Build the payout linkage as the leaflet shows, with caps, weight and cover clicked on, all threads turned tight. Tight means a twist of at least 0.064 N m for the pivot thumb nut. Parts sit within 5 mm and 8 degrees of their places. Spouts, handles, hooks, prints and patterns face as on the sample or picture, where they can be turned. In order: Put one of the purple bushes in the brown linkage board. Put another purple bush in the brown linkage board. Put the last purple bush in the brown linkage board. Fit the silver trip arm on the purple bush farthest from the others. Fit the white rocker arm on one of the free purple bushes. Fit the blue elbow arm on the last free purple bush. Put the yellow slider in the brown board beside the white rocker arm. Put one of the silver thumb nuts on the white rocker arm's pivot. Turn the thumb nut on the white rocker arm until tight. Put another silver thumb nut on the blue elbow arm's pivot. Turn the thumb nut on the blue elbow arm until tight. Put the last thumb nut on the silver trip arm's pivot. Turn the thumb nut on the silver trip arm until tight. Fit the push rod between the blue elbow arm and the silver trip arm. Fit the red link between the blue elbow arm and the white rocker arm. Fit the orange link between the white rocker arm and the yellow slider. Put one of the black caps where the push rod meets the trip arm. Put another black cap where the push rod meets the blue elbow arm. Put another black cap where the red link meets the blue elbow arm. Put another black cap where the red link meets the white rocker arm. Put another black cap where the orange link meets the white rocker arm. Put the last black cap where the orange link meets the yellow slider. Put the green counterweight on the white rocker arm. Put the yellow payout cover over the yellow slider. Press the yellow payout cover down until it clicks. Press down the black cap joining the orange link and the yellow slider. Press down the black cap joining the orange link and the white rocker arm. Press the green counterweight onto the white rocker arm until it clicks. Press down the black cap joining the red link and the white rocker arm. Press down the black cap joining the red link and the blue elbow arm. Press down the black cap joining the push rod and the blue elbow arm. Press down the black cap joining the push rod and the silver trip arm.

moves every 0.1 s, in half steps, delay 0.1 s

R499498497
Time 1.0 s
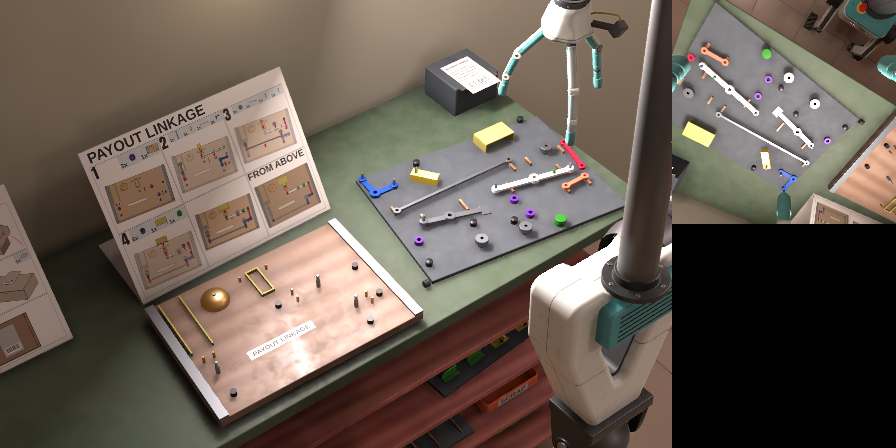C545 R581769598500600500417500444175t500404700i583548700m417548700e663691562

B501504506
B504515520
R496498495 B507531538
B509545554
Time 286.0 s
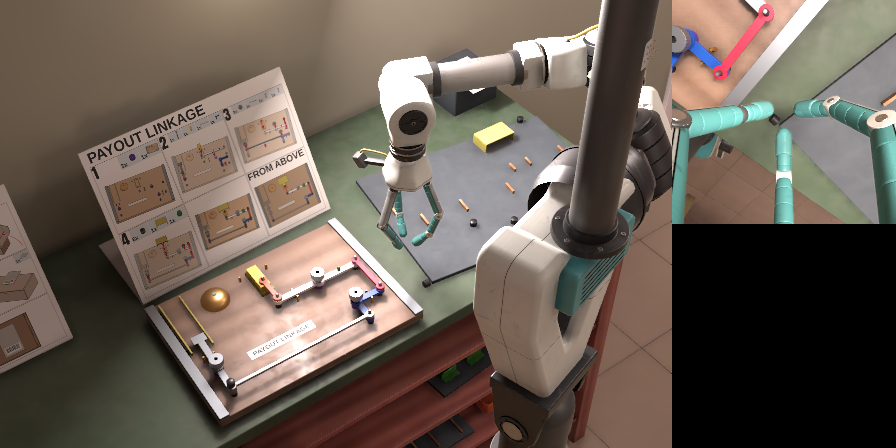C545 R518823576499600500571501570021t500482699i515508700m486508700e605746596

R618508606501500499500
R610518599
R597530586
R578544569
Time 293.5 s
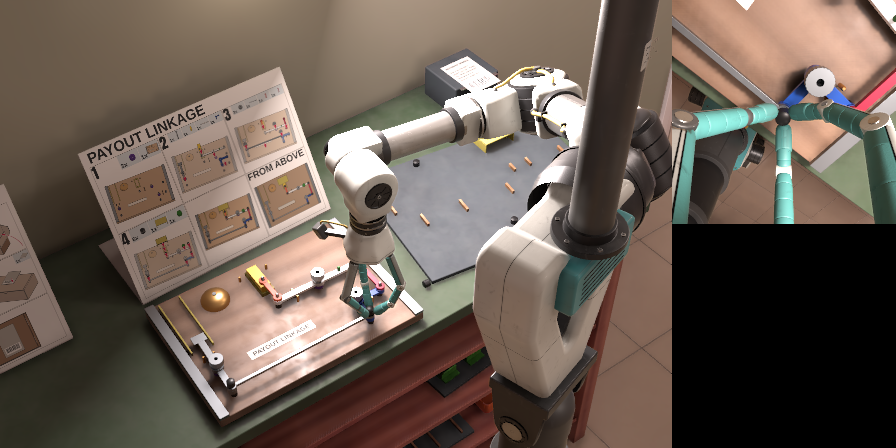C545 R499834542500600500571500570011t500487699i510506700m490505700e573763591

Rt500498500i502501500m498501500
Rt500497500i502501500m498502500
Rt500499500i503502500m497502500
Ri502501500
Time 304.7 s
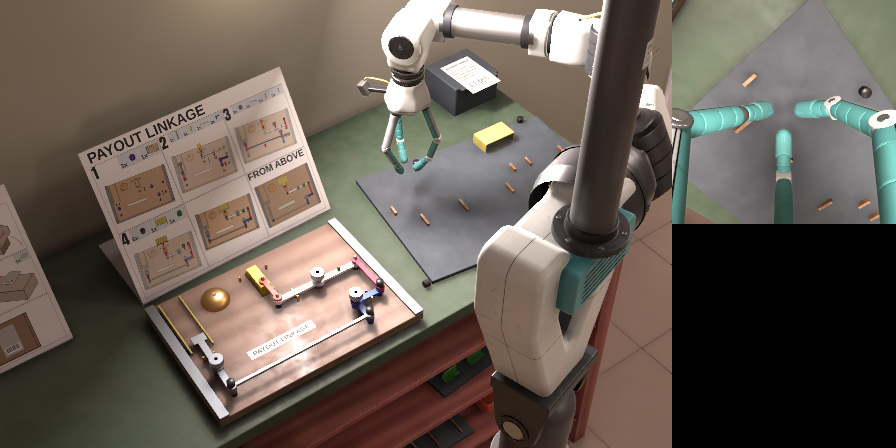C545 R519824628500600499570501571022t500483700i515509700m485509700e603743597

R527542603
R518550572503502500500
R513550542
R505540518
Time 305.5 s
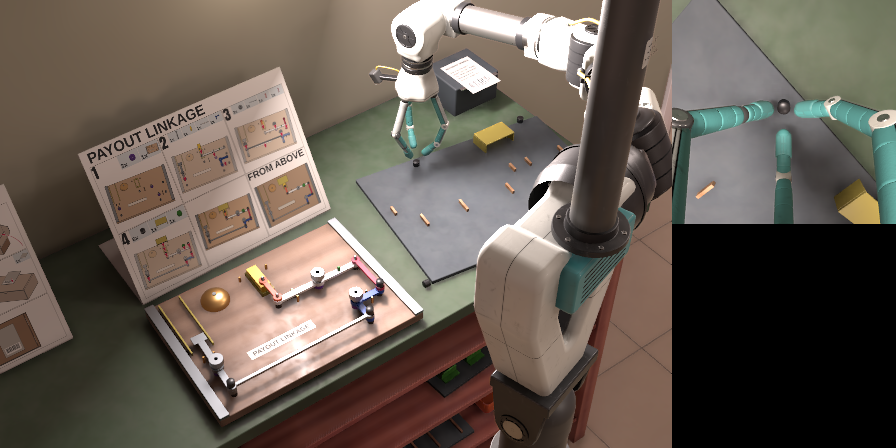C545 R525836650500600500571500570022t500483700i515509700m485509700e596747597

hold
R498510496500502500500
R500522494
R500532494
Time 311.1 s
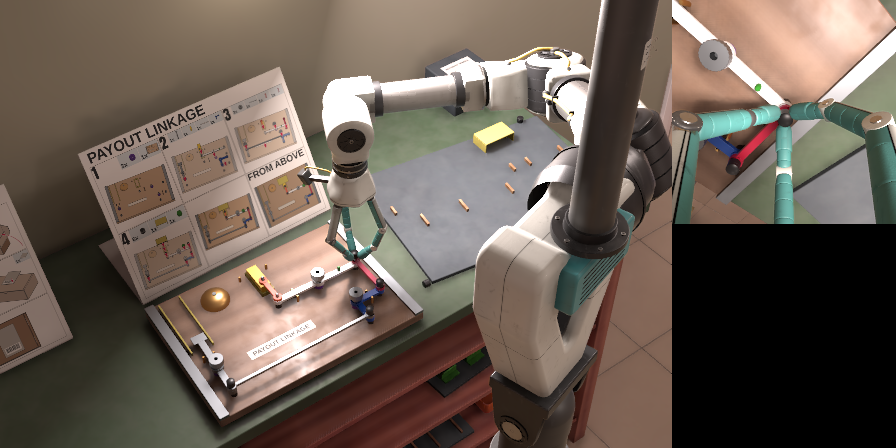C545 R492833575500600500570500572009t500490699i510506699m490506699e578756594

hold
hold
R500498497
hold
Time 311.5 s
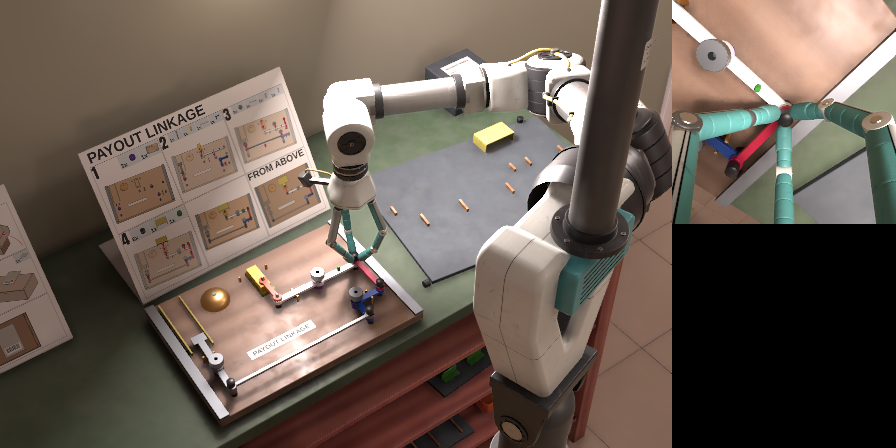C545 R492834575500600500570500572009t500490699i510506699m490506699e579757594

hold
Rt500503499i495498498m505498498
Rt500501500i499500500m501500500
Rt500499500i501500500m499500500
Rt500498500i501500500m499501500
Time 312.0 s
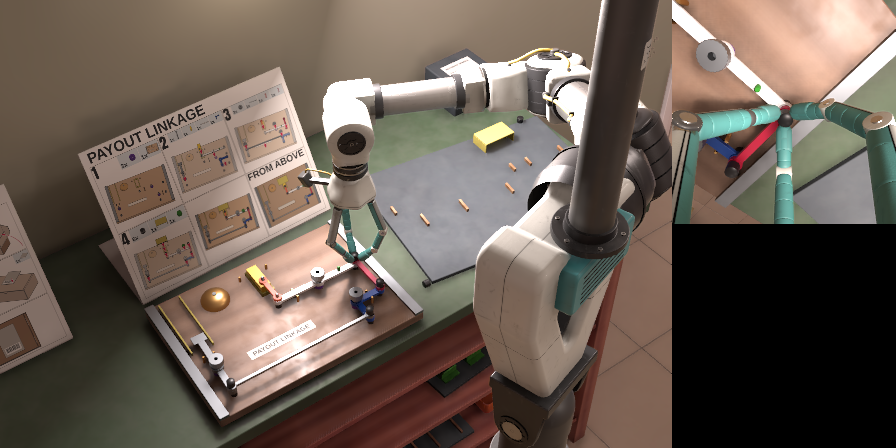C545 R492834575500600500570500572011t500490699i511507699m489506700e578757594

Rt500498500i502501500m498501500
Rt500497500i502501500m498501500
Rt500496500i502501500m498501500
hold
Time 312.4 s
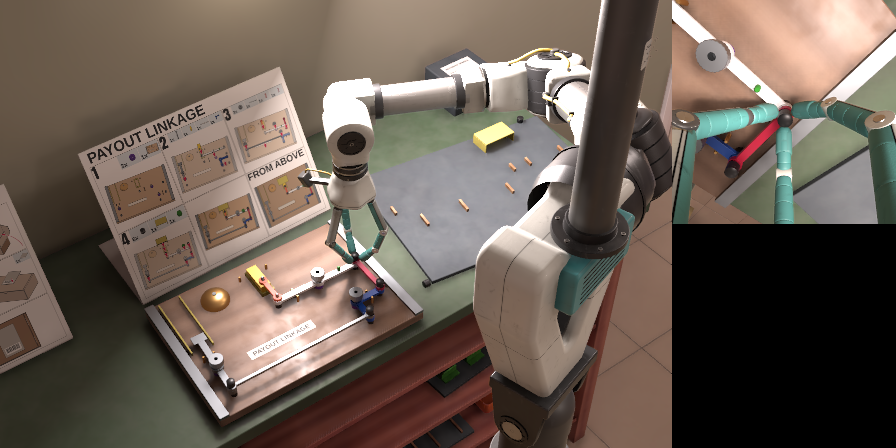C545 R492834575500600500570500572015t500487700i513507700m488507700e578757594

hold
hold
R500492497
R500478497
R500462497
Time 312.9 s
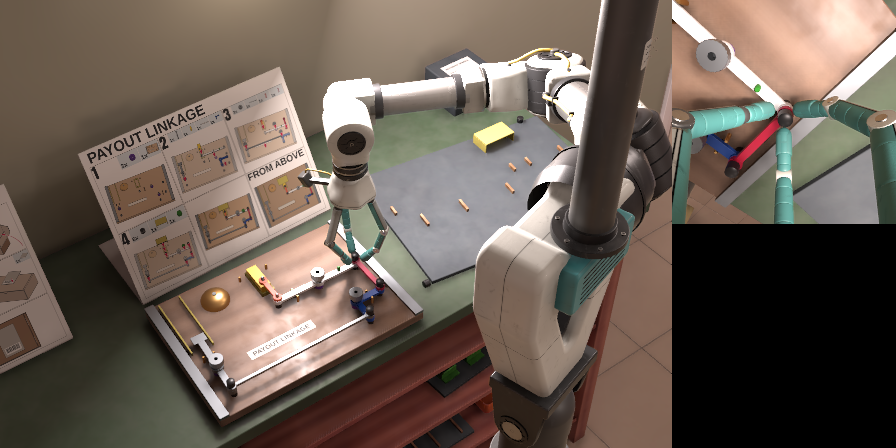C545 R492834575500600500570500572019t500484700i514508700m486508700e578757594

R500448497501500501500
R500450497
hold
R501484496
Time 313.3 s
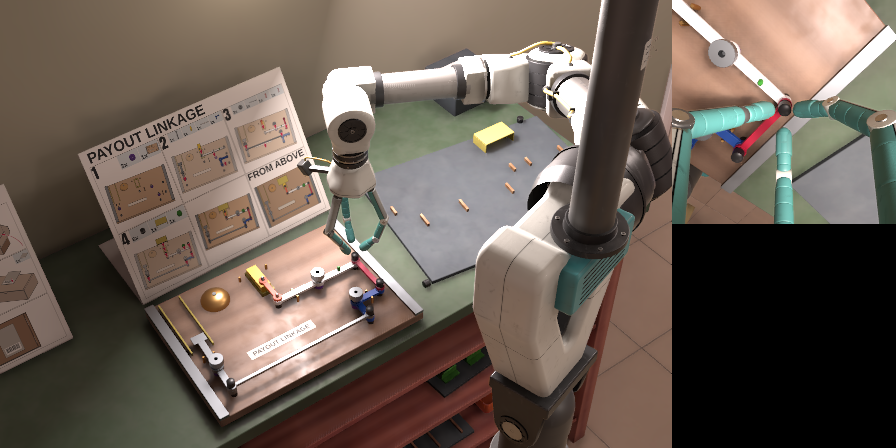C545 R492827575500600500570500572019t500484700i514508700m486508700e579754595

hold
R500496497
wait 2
R503498491 B502499500
R505498486 B505498500
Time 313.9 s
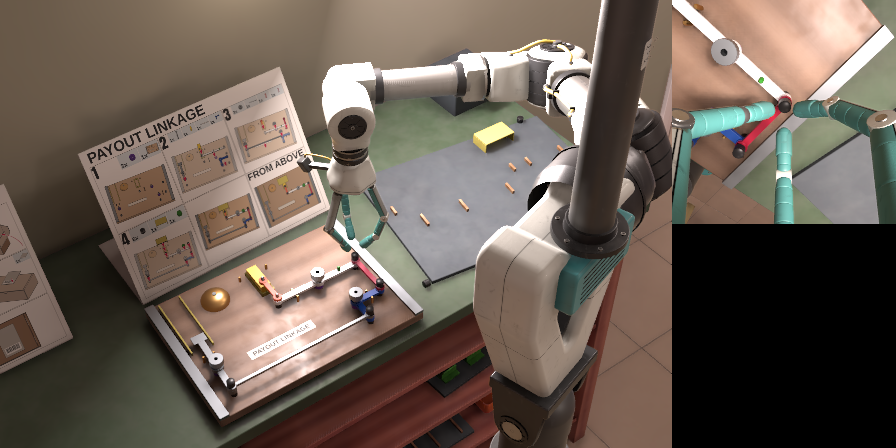C545 R492826575500600500570500572019t500484700i514508700m486508700e579754596

R508498480 B508496500
R511500477 B510496500
R511498477 B510496500
R509498481 B507497500
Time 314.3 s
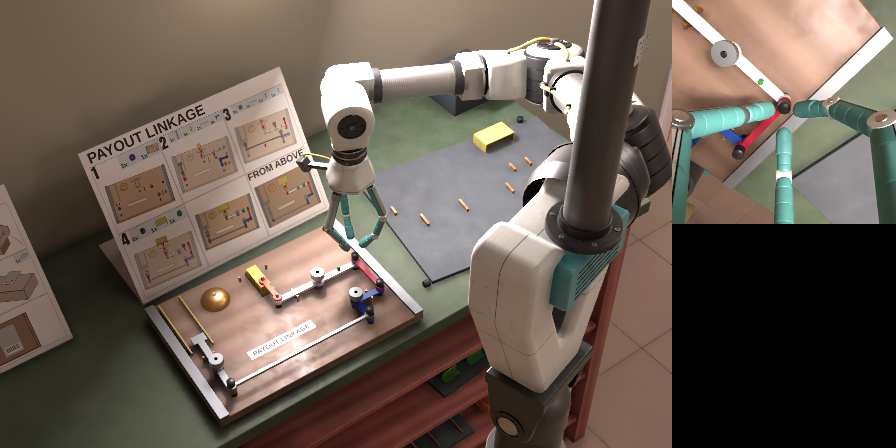C545 R492826575500600500570500572019t500484700i514508700m486508700e578754598

R505496486
hold
hold
R498498496
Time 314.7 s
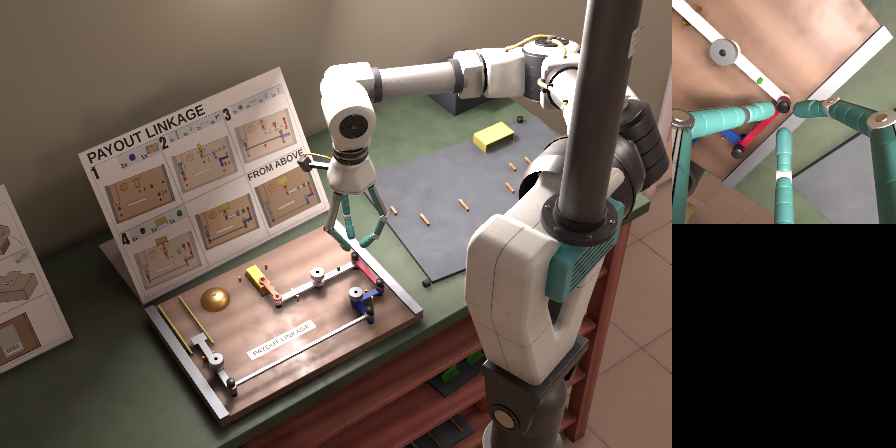C545 R492826575500600500570500572019t500484700i514508700m486508700e577754600

hold
hold
hold
R512488511t500499500i501501500m499501500
R526482528
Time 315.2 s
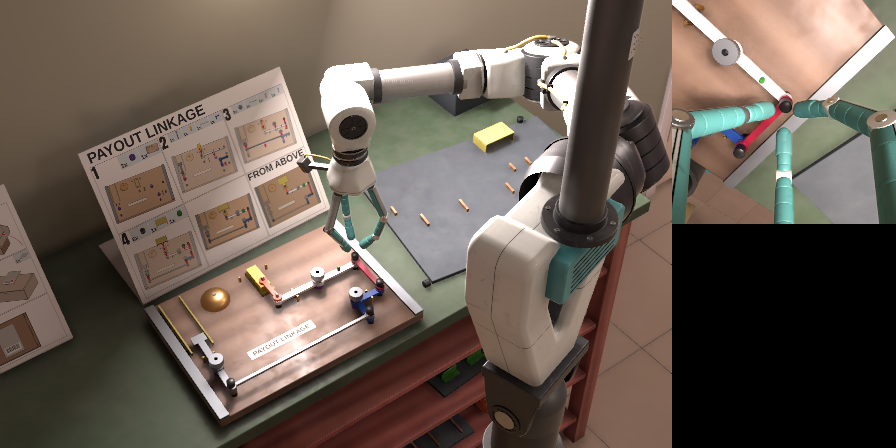C545 R492826575500600500570500572019t500484700i514508700m486508700e577754600

R548480554500502500500
R569486576
R583494598500504500500
R595496612
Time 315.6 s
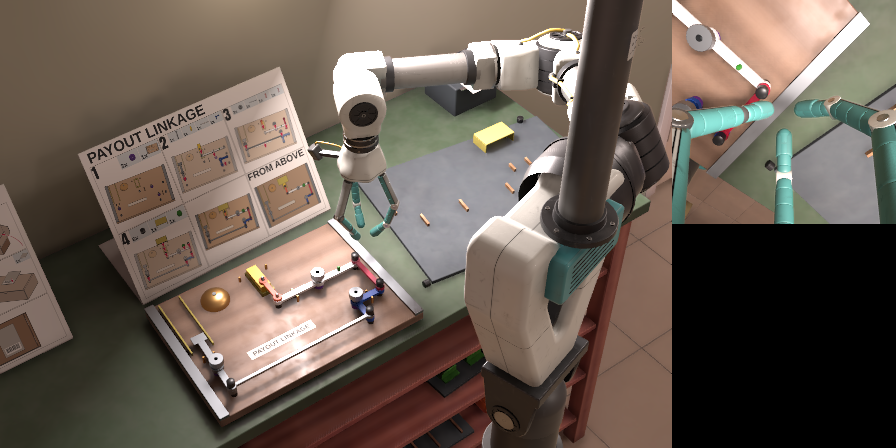C545 R498823582500600500570500571022t500483700i515509700m485509700e585751601

R604498620500504500500
R607498623
R607496623500504500500
R605498622501504499500
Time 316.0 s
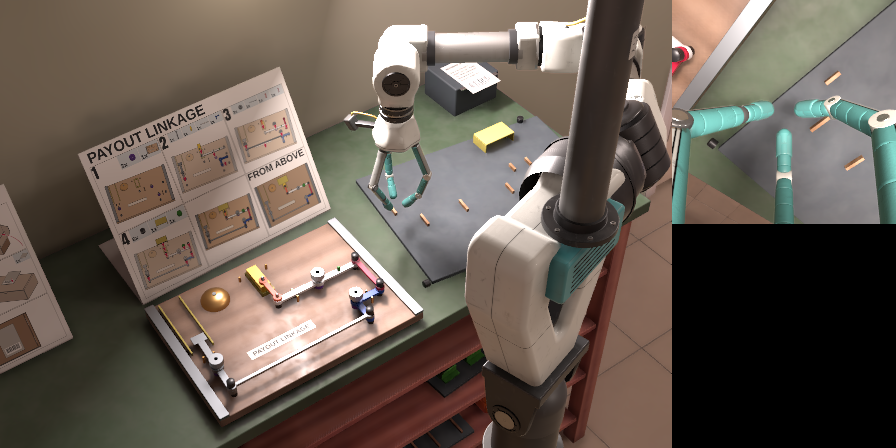C545 R512823599500600500571501570022t500483700i515509700m485509700e604745601

R604496623
R604496623501504499500
R605496624
R607498623500504500500
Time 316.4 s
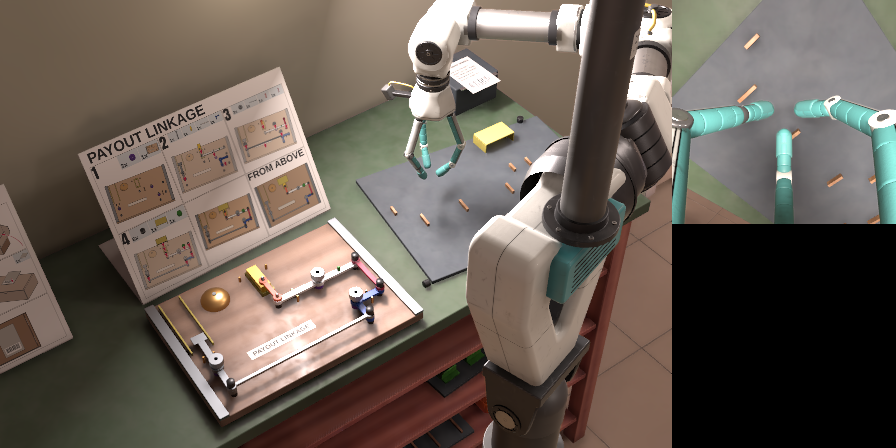C545 R532823622500600500573500569022t500483700i515509700m485509700e617739598

R607498623501504501500
R607496623
R607496623503504500500
R605496624503504500500
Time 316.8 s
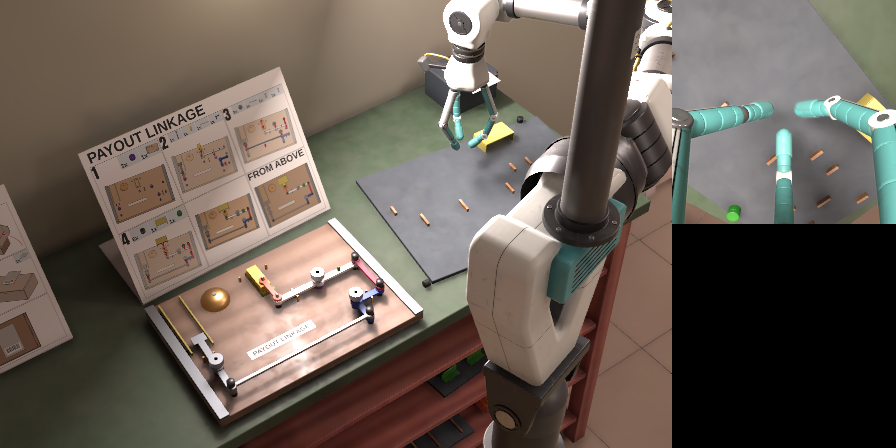C545 R549823643500600499574501567022t500483700i515509700m485509700e624735596

R605500622501504499500
R604504620501504499500
R598514615501504499500
R591524605
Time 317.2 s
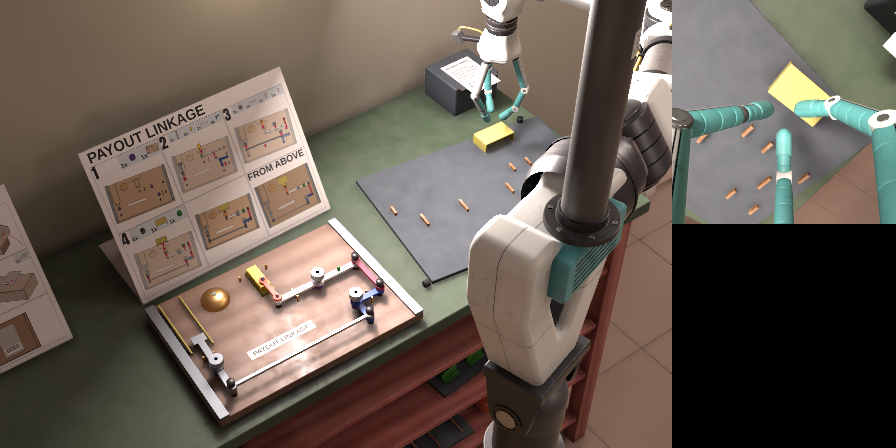C545 R565824661500600499575501566022t500483700i515509700m485509700e623735596

R575540584503504500500
R557550562
R536550537
R520544519
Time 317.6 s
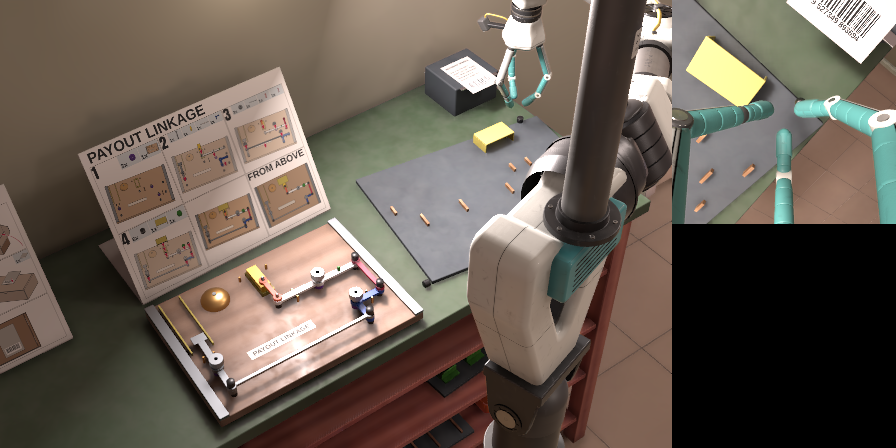C545 R580830680499600499577501564022t500483700i515509700m485509700e615740598

R509526505501502499500
R503512497
hold
hold
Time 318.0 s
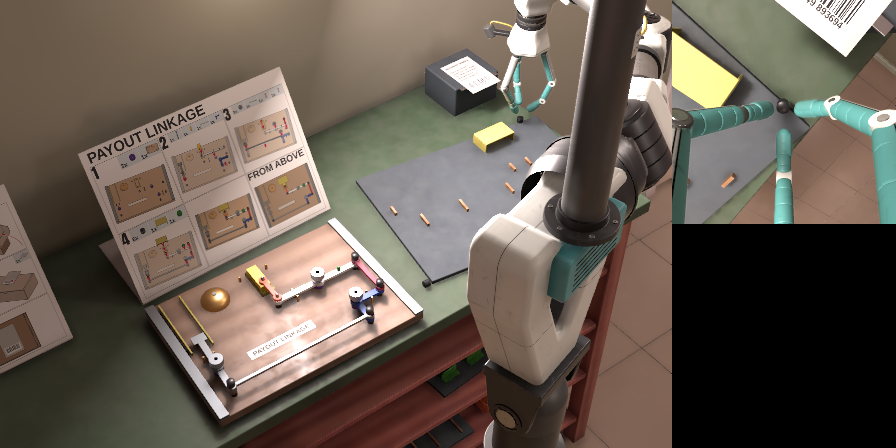C545 R583836683500600499578501563022t500483700i515509700m485509700e611743599

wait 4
R500494494
hold
hold
hold
R500510494
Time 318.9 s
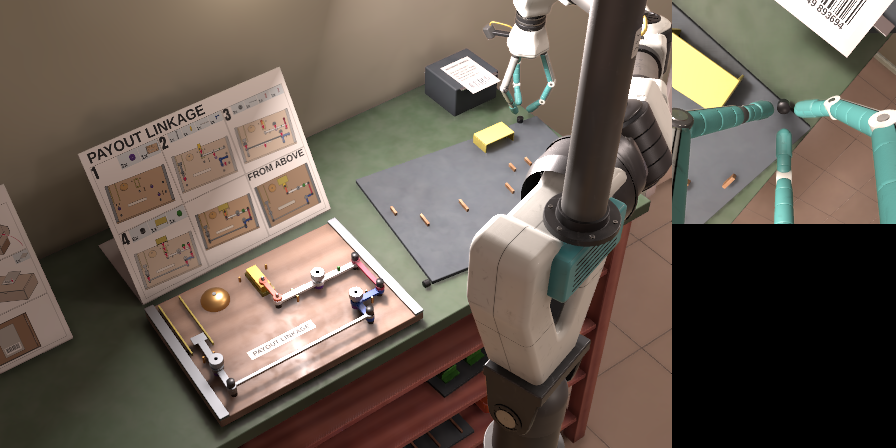C545 R583836683500600500578500563022t500483700i515509700m485509700e611743599

R498524493503498500500
R498534493
R501532493
R501524496
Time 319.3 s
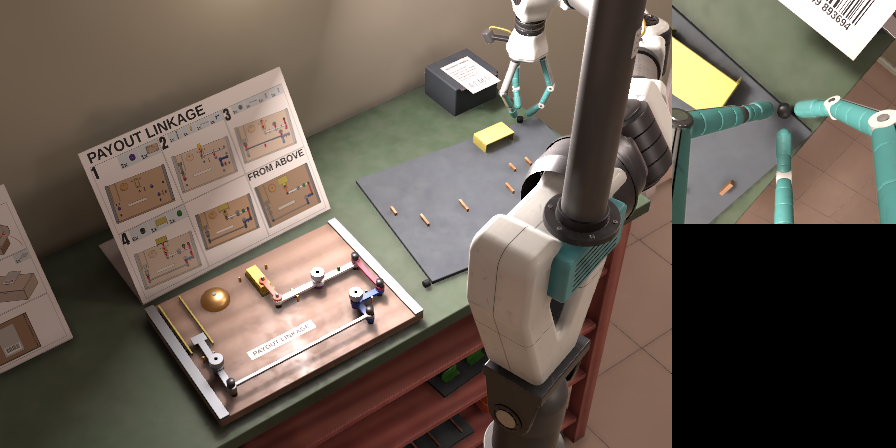C545 R582839683500600500577500564022t500483700i515509700m485509700e611744599

R500516494
R500508494
hold
hold
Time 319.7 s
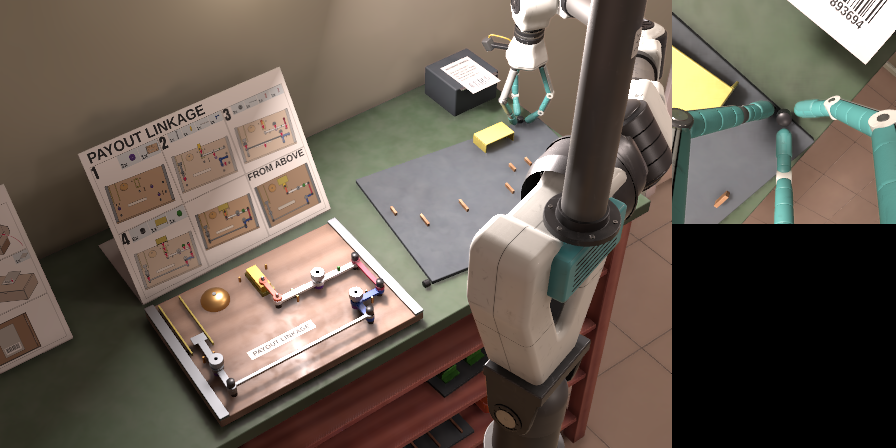C545 R582843683500600501577500564022t500483700i515509700m485509700e609746599

Rt500503500i497498500m503498500
Rt500505500i495497500m505497500
Rt500505500m505497500
Rt500505500i495497500m505497500
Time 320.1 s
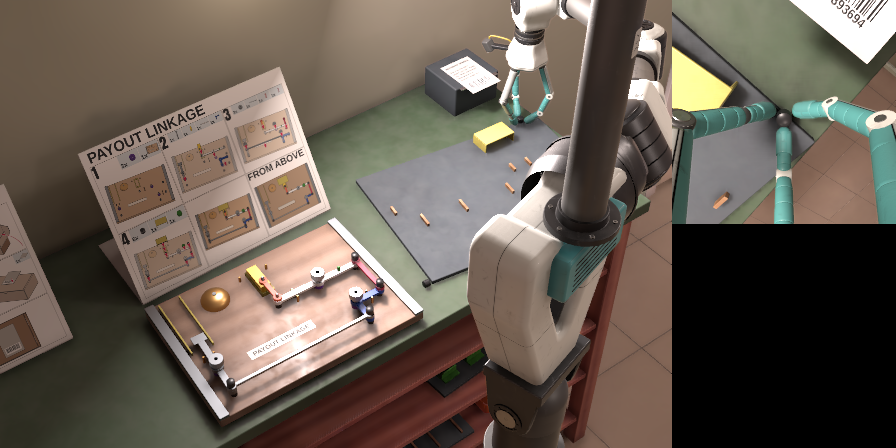C545 R583843683500600501577500564015t500486700i512507700m488507700e609746599

Rt500501500i499499500m501499500
Rt500504498i494496497m506496497
Rt500507497i490494496m510494495
Ri491495496
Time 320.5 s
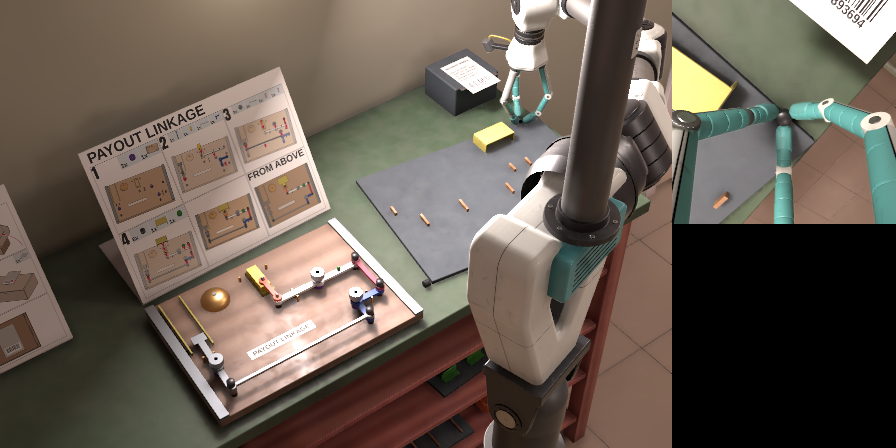C545 R583843683500600501577500564012t500488700i511506700m490506700e609746599

hold
Rm508496497
hold
Rm509496497
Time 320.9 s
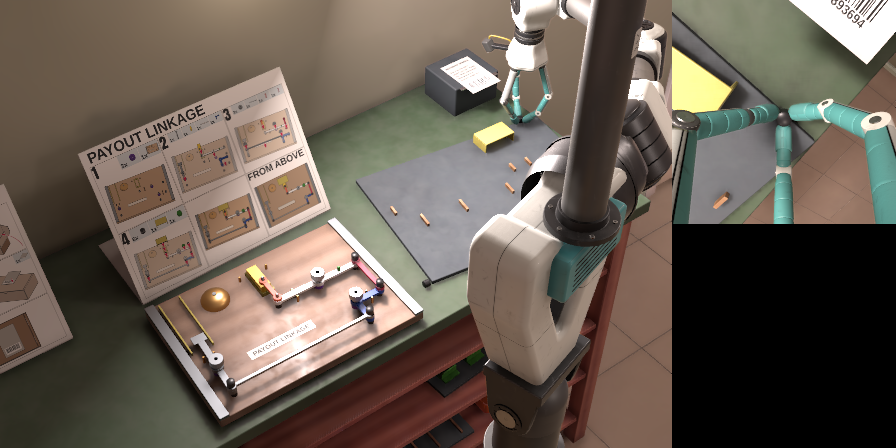C545 R583843683500600501577500564010t500488699i510506699m491505699e609746599

hold
R500484494
R500464494
R494436489
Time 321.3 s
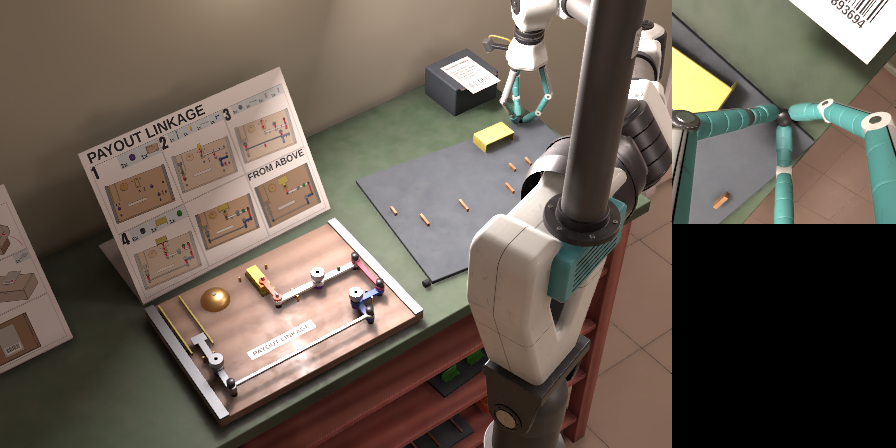C545 R583843683500600501577500564010t500489699i510506699m491506699e609746599

R484412476
R459404453
R431410424
R404432398499498499500
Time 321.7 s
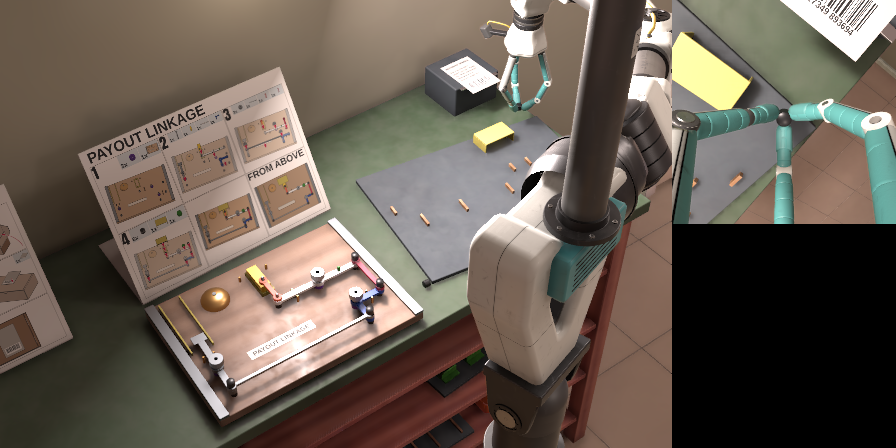C545 R580832680500600501577499564010t500489699i510506699m491506699e616740598

R391458380e525478494
R382478375e513486495
R382490372499498501500
R382494372
